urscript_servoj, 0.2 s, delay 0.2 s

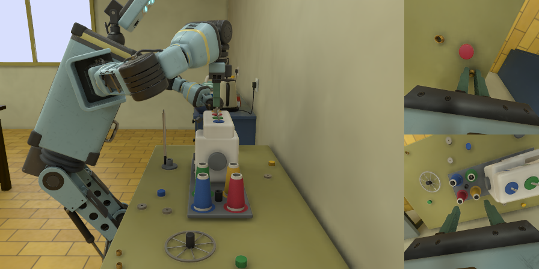R joints 130 75 -80 114 -77 110 -122, 405 -402 344, 0 0 -100, 29 96 0, 56. L joints 103 26 -102 75 -97 70 -138, 570 165 20, 0 0 -100, 16 99 0, 13. Torso joints 415. Base. Camera 106 -1376 517, 24 93 -27, 97 -25 0
servoj([2.2682, 1.3165, -1.3957, 1.9824, -1.3402, 1.9231, -2.1333]) # right
rq_move(126) # right
servoj([1.8049, 0.4527, -1.7793, 1.3030, -1.6850, 1.2271, -2.4073]) # left
rq_move(225) # left
set_torso([0.415])
set_base([0.000, 0.000, 0.0000])

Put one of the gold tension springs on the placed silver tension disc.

servoj([2.2664, 1.3168, -1.3971, 1.9824, -1.3414, 1.9212, -2.1341]) # right
servoj([1.9268, 0.4312, -1.7653, 1.4103, -1.6156, 1.3299, -2.3281]) # left
rq_move(254) # left
set_base([0.000, 0.000, 0.0001])
